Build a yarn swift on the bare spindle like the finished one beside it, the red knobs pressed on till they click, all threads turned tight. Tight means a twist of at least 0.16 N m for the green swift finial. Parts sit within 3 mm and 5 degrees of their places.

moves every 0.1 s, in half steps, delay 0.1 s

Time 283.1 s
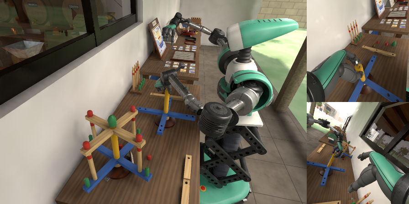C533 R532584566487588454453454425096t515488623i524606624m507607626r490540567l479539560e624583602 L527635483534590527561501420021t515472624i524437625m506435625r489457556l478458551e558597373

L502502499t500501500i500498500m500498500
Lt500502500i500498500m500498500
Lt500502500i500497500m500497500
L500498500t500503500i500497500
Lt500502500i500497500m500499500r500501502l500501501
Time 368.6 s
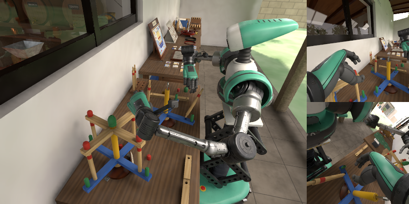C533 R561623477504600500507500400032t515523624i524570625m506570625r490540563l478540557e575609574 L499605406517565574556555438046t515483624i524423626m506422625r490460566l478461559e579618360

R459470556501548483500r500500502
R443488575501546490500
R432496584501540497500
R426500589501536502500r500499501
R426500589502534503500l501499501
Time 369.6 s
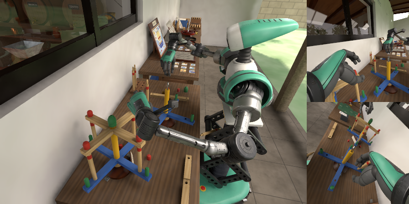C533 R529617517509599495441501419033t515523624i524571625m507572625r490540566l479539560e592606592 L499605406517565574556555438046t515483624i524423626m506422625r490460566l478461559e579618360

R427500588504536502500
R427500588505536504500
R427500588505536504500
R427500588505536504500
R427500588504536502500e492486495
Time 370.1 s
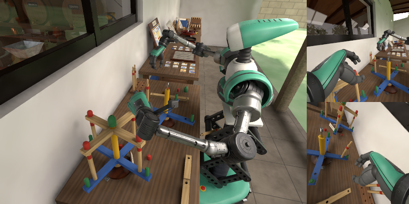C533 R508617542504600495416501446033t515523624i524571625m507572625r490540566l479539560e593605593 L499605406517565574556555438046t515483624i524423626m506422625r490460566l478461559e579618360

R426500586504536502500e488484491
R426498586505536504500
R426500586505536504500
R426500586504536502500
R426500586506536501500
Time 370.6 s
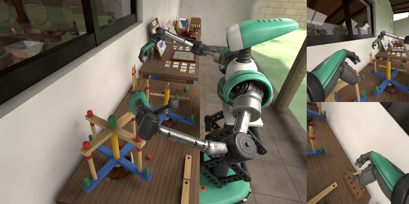C533 R489617565502600496403501475033t515523624i524571625m507572625r490540566l479539560e587601588 L499605406517565574556555438046t515483624i524423626m506422625r490460566l478461559e579618360

R427502583506536501500
R428512580506540501500
R433526575506546501500
R449548555506550501500
R469566533504552502500
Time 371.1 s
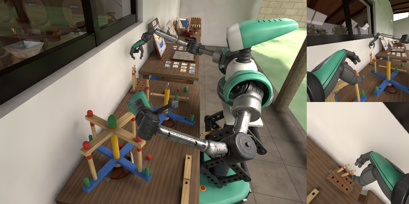C533 R473621584501600498400501509033t515523624i524571625m507572625r490540566l479539560e576597576 L499605406517565574556555438046t515483624i524423626m506422625r490460566l478461559e579618360

R485568514504544502500
R495556503504532502500e504520507
R499532498501518502500e503508505
hold
hold
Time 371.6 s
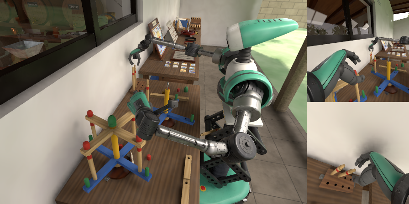C533 R470634588500600500407500538033t515523624i524571625m507572625r490540566l479539560e576601577 L499605406517565574556555438046t515483624i524423626m506422625r490460566l478461559e579618360

hold
hold
hold
R499522498
R498544497t500503500i500498500m500498500
R498554497t500502500i499500500m499500500
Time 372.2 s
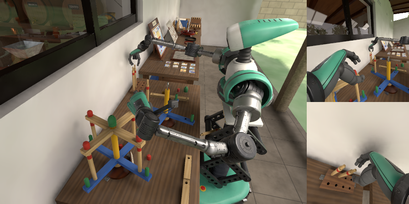C533 R469637587500600500407500538033t515523624i524571625m507572625r490540566l479539560e576603577 L499605406517565574556555438046t515483624i524423626m506422625r490460566l478461559e579618360

R499546498t501506499i499498500m500498500r500500498l500500499
R500528500t500502500i500497500m500497500r500501500l500501500
Rt500503500i500499500m500498500r500500499
Rt500499500r500500501l500500501
Rt500501500i500499500m500499500l500499500
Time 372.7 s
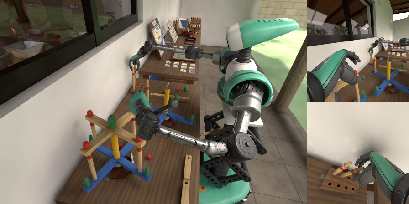C533 R469645587500600500407500538026t515527624i523569625m506569625r490540566l479539560e576606577 L499605406517565574556555438046t515483624i524423626m506422625r490460566l478461559e579618360

Rt500506499i500497500m500497500r500500498l500500498
Rt500503500i500496500m500496500r500501500l501500500
Rt500503500i500492500m500491500r500500501
Rt500502501i500496500m500496500r500500501l500500501
Ri500496500m500495500
Rt500503500i500496500m500497500
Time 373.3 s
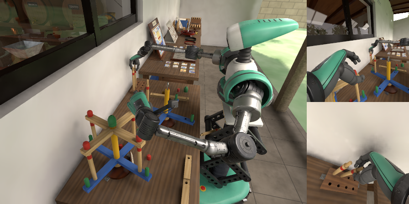C533 R469645587500600500407500538015t515531624i524561625m506561625r490540566l479539560e576606577 L499605406517565574556555438046t515483624i524423626m506422625r490460566l478461559e579618360

Rt500501500i500501500m500500501
Rt500505498i500499499m500499499r500500499l501500499
Rt501510497i499497499m500497498r500500497l501500497
R500498500t501512496i499494498m500494497
R500484500r500500497
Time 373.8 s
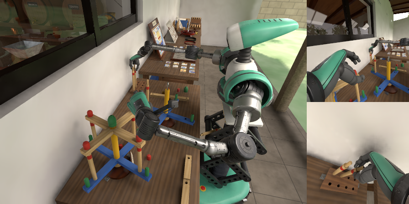C533 R469645587500600500407500538011t515534624i524561625m506560625r490540564l479539558e576606577 L499605406517565574556555438046t515483624i524423626m506422625r490460566l478461559e579618360

R502470499r500500497l501500498
R502462499l501500498
R500464500r500500497l500500498
R500478500r500500497l500500498
hold
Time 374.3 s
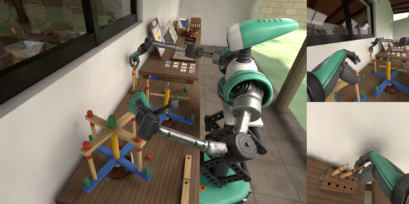C533 R469638587500600500407500538010t516535624i524560625m507560625r490540560l479539554e576603576 L499605406517565574556555438046t515483624i524423626m506422625r490460566l478461559e579618360

Rr500501497l500501498
hold
R502496503
R504486521503500498500r499501499l500501499
R512472538506500499500
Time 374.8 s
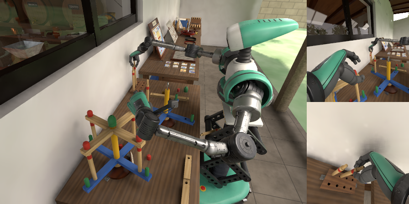C533 R469637587500600500407500538010t516535624i524560625m507560625r491541557l479540552e576602576 L499605406517565574556555438046t515483624i524423626m506422625r490460566l478461559e579618360

R540452530514498500500
R571436512522494501500r500502499l500501499e567484574
R592428499526492500500
R596428492528492499500
R592430478526492500500
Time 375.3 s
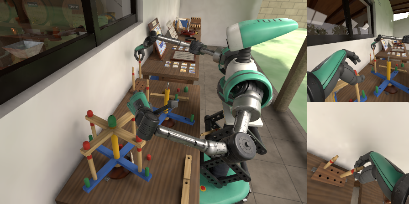C533 R487621592499598519406493533010t516535624i524560625m507560625r490543556l478542551e591598591 L499605406517565574556555438046t515483624i524423626m506422625r490460566l478461559e579618360

R588436464523490502500
R580446443517486504500
R569458422511482503500e535486518
R552472402503478501500e517490508
R536486391494478501500e503492501
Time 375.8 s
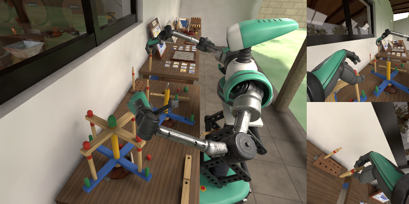C533 R504610579493594532403486520010t516535624i524560625m507560625r490543556l478542551e602595598 L499605406517565574556555438046t515483624i524423626m506422625r490460566l478461559e579618360

R523496386491478501500
R518498385489478502500
R516502386488478500500
R516502386488476500500
R516502386488476500500e469496481
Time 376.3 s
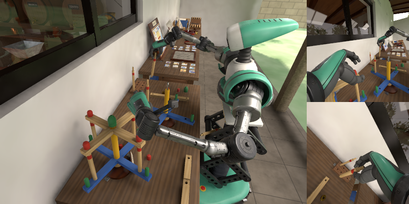C533 R510609547485596522401485500010t516535624i524560625m507560625r490543556l478542551e597596595 L499605406517565574556555438046t515483624i524423626m506422625r490460566l478461559e579618360

R515500387488478500500
R515500387488478500500
R516500389488478500500
R516500389488478500500
R516500389488476500500t500509497m499494497e458498463
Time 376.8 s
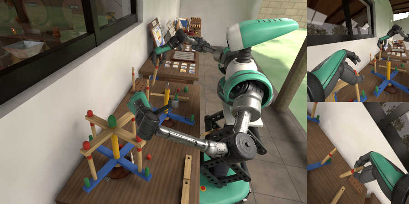C533 R514610517482598509403484481010t516535624i524560625m507560625r490543556l478542551e587595588 L499605406517565574556555438046t515483624i524423626m506422625r490460566l478461559e579618360

R516500386487476498500e459496460
R516502389489478497500e458496455
R515500387489478497500
R516502389489478497500
R515500387487478498500
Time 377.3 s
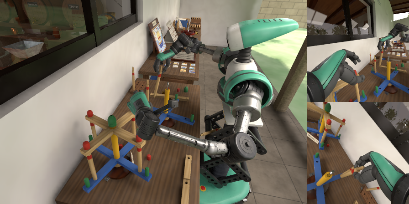C533 R518610490483599497408483465010t515534624i523560625m506559624r490543556l478542551e575595575 L499605406517565574556555438046t515483624i524423626m506422625r490460566l478461559e579618360

R514504390489478497500
R513512388492476495500e463500433
R511524392497476492500
R505546405505478490500
R500566420512480485500
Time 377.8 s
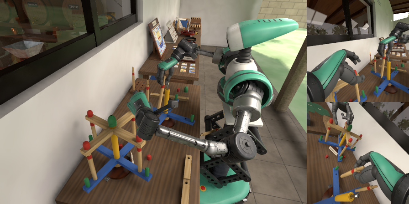C533 R521615459491599490417487446010t515534624i523560625m506559624r490543556l478542551e565596557 L499605406517565574556555438046t515483624i524423626m506422625r490460566l478461559e579618360

R496566444515484486500
R497554464514490492500
R498530485508494497500
R501510497502498499500
hold
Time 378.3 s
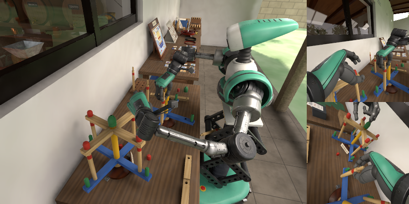C533 R521627451499600499421499438010t515534624i523560625m506559624r490543556l478542551e562599547 L499605406517565574556555438046t515483624i524423626m506422625r490460566l478461559e579618360

hold
R481498507
R464500513
R456500516499500498500
R460500515
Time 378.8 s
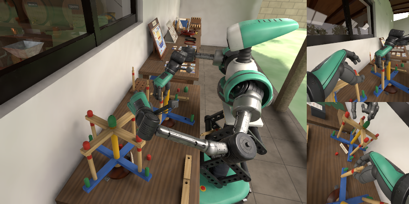C533 R516627453500600499421499439010t515534624i523560625m506559624r490543556l478542551e562599547 L499605406517565574556555438046t515483624i524423626m506422625r490460566l478461559e579618360

R476500510
hold
R500498500
hold
hold
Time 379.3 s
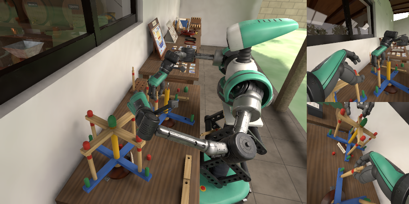C533 R512627454500600498421499438010t515534624i523560625m506559624r490543556l478542551e562600547 L499605406517565574556555438046t515483624i524423626m506422625r490460566l478461559e579618360

R502498499
R506500499
R506502499
R503504501
R500504500
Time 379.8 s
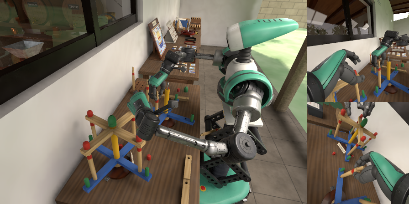C533 R512627454500600498421499439010t515534624i523560625m506559624r490543556l478542551e562600547 L499605406517565574556555438046t515483624i524423626m506422625r490460566l478461559e579618360

hold
hold
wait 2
R503500501
R501502502
R501508502
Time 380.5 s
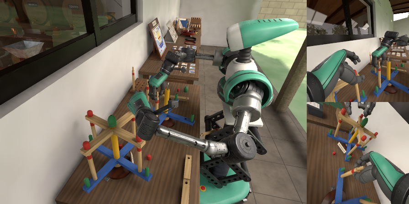C533 R512628454500600498421499438010t515534624i523560625m506559624r490543556l478542551e562600547 L499605406517565574556555438046t515483624i524423626m506422625r490460566l478461559e579618360

R501510502
R503510501e500498504
R500506500
R500502500
hold
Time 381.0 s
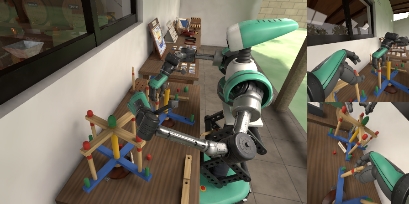C533 R512630454500600498421499438010t515534624i523560625m506559624r490543556l478542551e562600548 L499605406517565574556555438046t515483624i524423626m506422625r490460566l478461559e579618360

hold
hold
R500504500
R500510500
R500514500
R500512500
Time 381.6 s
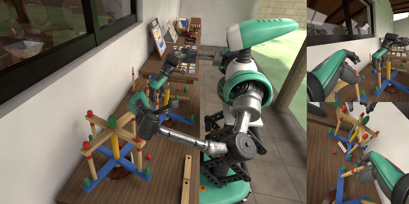C533 R512632454500600498421499439010t515534624i523560625m506559624r490543556l478542551e563601548 L499605406517565574556555438046t515483624i524423626m506422625r490460566l478461559e579618360

R502508499i499494498m500495498
R504502500
R510500496
R515498493
R518500491
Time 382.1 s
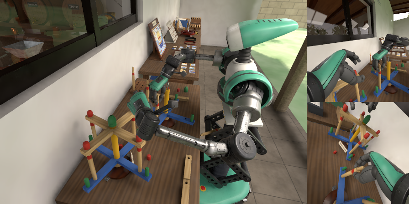C533 R514633453500600498421499438010t515534624i523559625m506559624r490543556l478542551e563602548 L499605406517565574556555438046t515483624i524423626m506422625r490460566l478461559e579618360

R521498492
R522500493
R522498493
R520500495
R518498496
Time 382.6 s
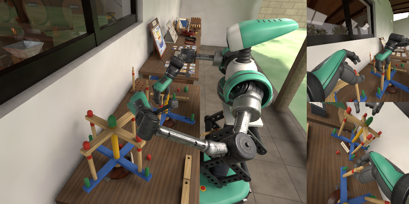C533 R520633451500600498421499438010t515534624i523559624m506559624r490543556l478542551e563602548 L499605406517565574556555438046t515483624i524423626m506422625r490460566l478461559e579618360

R512498497
R506498499
hold
hold
hold
R511500498
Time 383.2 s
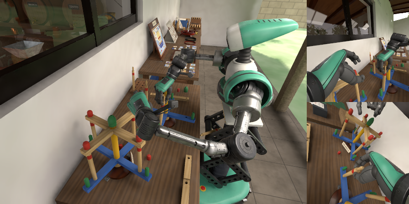C533 R521633451500600498421499439010t515534624i523559624m506559624r490543556l478542551e563602548 L499605406517565574556555438046t515483624i524423626m506422625r490460566l478461559e579618360

R520500497
R524500497
R521500499
R512500500
hold
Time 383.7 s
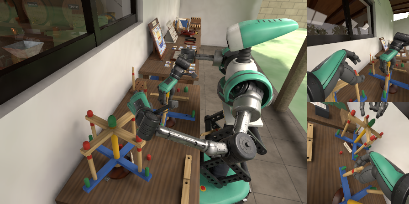C533 R525633450500600498421499439010t515534624i523559624m506559624r490543556l478542551e563602548 L499605406517565574556555438046t515483624i524423626m506422625r490460566l478461559e579618360

R491500501
R480500503
R474500504
R474498504
R482498504e500494500
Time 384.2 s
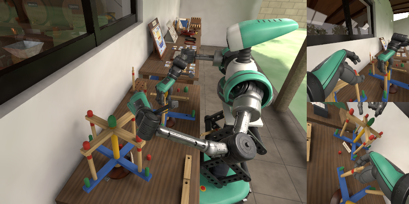C533 R521633451501600498421499439010t515534624i523559624m506559624r490543556l478542551e563602548 L499605406517565574556555438046t515483624i524423626m506422625r490460566l478461559e579618360

R486498504500500500500
hold
hold
hold
R500500500
hold
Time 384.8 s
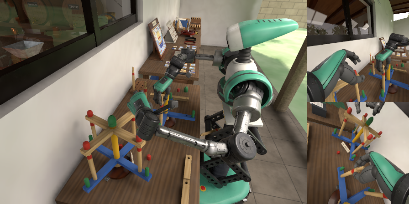C533 R519633452501600498421499439010t515534624i523559624m506559624r490543556l478542551e563602548 L499605406517565574556555438046t515483624i524423626m506422625r490460566l478461559e579618360

R502500499
R506500499
R511498498
R511498498
R509498499
hold
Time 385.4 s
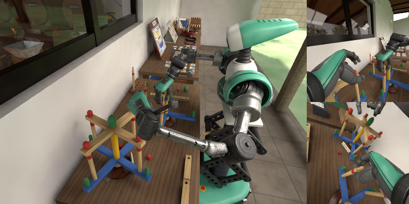C533 R521633451500600498421499439010t515534624i523559624m506559624r490543556l478542551e563602548 L499605406517565574556555438046t515483624i524423626m506422625r490460566l478461559e579618360

hold
hold
R496500500
R489500502t501507499i499496499m500497499
Rt500502500i500499500m500499500
R497500499t500499500i500501500m500501500
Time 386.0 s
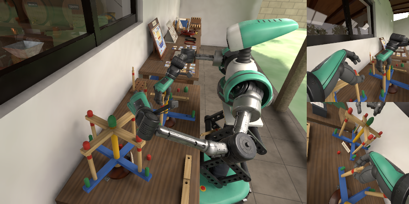C533 R519633451501600498421499438011t515533624i523560625m506559625r490543556l478542551e563602548 L499605406517565574556555438046t515483624i524423626m506422625r490460566l478461559e579618360

Ri500501500m500501500
R500500500t500498500i500502500m500502500
Rt500499500
hold
Rm500501500r500499502l500499501
R501496502t500497500i500503500m500503500r500497503l500500503
R501474502t500491500i500509500m500509500r500499505l500499503
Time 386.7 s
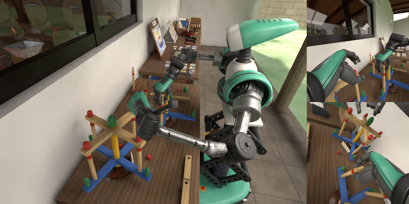C533 R519633451501600498421499439016t514531624i524562625m506563625r490542557l478541552e563602548 L499605406517565574556555438046t515483624i524423626m506422625r490460566l478461559e579618360

R503450501500498500500t501497500i500503500m500503500r500499504l501498506
R512424500508492502500t501495500i500505500m500505500
R524414501516484507500t500499500i500501500m500501500r500500502l500500503
R545434500518470506500r500500502l500500502e503450489
R564470500517458501500r500500502
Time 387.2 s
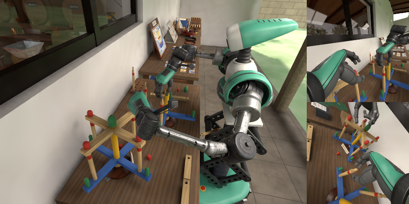C533 R523618452497600505426502432029t515525624i524569625m506569625r490541562l478540558e563592545 L499605406517565574556555438046t515483624i524423626m506422625r490460566l478461559e579618360

R574516498510454494500r500500502
R575554496506454487500r500500502
R575574496503454482500r500500502l501500501
R576576493503454482500
R577574492503454482500r500499501
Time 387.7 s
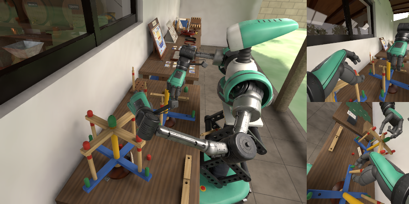C533 R544629451503599513464513407029t515525624i524569625m506569625r490541565l479539559e563601548 L499605406517565574556555438046t515483624i524423626m506422625r490460566l478461559e579618360

R577574492506454482500
R577574492508456483500
R577574492508456483500
R577574492509456485500e501536476
R579574491510456486500
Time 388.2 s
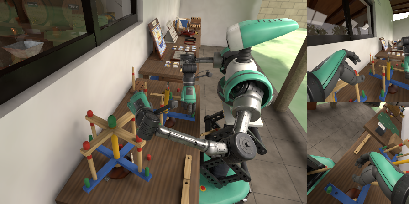C533 R564648449511597522506522403029t515525624i524569625m506569625r490540566l479539560e563613544 L499605406517565574556555438046t515483624i524423626m506422625r490460566l478461559e579618360

R579574491513458487500
R577574492514458489500e500520458
R572572495513462490500e501516460
R563570499510466494500e504522465
R547562504507476496500
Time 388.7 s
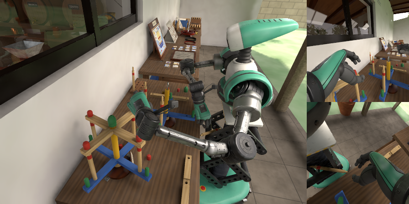C533 R582665448510593536539530413029t515525624i524569625m506569625r490540566l479539560e563619533 L499605406517565574556555438046t515483624i524423626m506422625r490460566l478461559e579618360

R530554510505486497500e511538491
R518550514503492498500e515548505
R512548519e520554513
R507544519e522554517
R504538518500500500500e522548517
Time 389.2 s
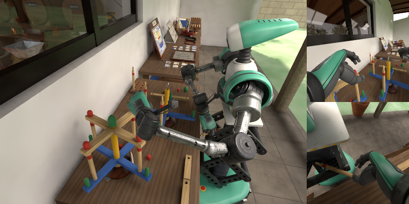C533 R588679452508591540549532419029t515525624i524569625m506569625r490540566l479539560e567631534 L499605406517565574556555438046t515483624i524423626m506422625r490460566l478461559e579618360

R502524511e515530509
R500508504
hold
hold
R500500500
R501504502
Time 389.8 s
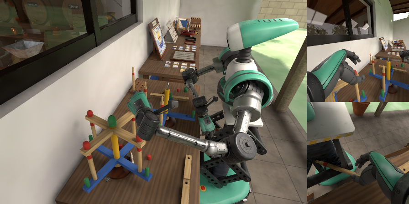C533 R588684453508591540549532419029t515525624i524569625m506569625r490540566l479539560e569635536 L499605406517565574556555438046t515483624i524423626m506422625r490460566l478461559e579618360

R502508503
R501510506
R501510506
R503510508
R504510507
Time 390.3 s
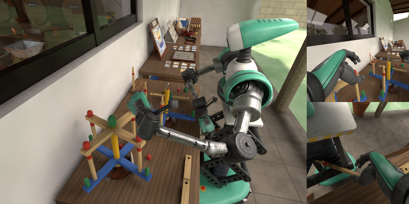C533 R589686455508591540549532419029t515525624i524569625m506569625r490540566l479539560e570636537 L499605406517565574556555438046t515483624i524423626m506422625r490460566l478461559e579618360

R503510505
R501508506
R501508506
R501510506
R502510503
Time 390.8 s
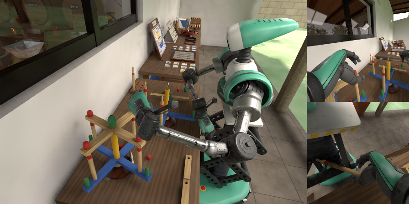C533 R589688456508591540549532419029t515525624i524569625m506569625r490540566l479539560e571637539 L499605406517565574556555438046t515483624i524423626m506422625r490460566l478461559e579618360

R500510504
R501510506
R501512506
R501510506
R500510504
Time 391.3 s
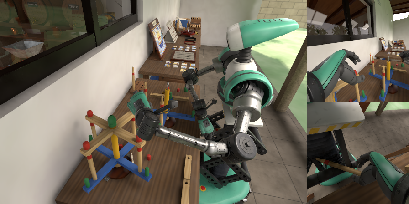C533 R590691457508591540549531419029t515525624i524569625m506569625r490540566l479539560e571638540 L499605406517565574556555438046t515483624i524423626m506422625r490460566l478461559e579618360

R500510504
R500510504
R503510505
R503510505
hold
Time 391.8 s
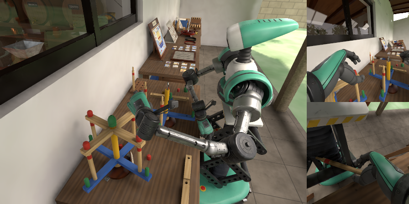C533 R590694459508591540549532419029t515525624i524569625m506569625r490540566l479539560e572639541 L499605406517565574556555438046t515483624i524423626m506422625r490460566l478461559e579618360

hold
R500500500
hold
Rt500502500i500499500m500498500
Rt500508500i500493500m500492500
Rt500511500i500490500m500489500
Rt500501500i500499500m501500500
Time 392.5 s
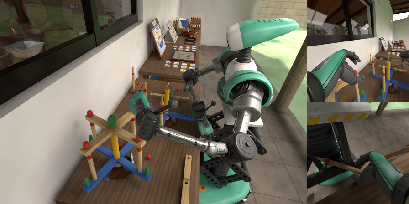C533 R590695459508591540549531419017t515531624i524563625m506562625r490540566l479539560e572639541 L499605406517565574556555438046t515483624i524423626m506422625r490460566l478461559e579618360

Rt501507498i499497499m500497499r500500499l500500499
Rt502515495i499495498m500494497r500500497l500500497
Rt502521493i499490497m499489496
Rr500500497
Rr500500497l501500498
